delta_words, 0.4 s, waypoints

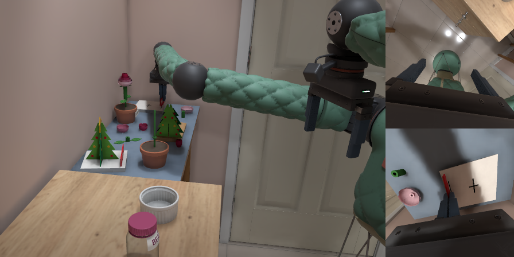R -112 513 1546, 0 100 0, -99 0 14, 2. L 272 267 616, 0 100 0, -35 0 94, 110. Base. Camera 568, 2 39 92, 100 -5 0

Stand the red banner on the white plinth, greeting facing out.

R left 2 down 2 away 4 ccw 2 tipleft 1 close 2 L near 1 tipaway 0 B500500500
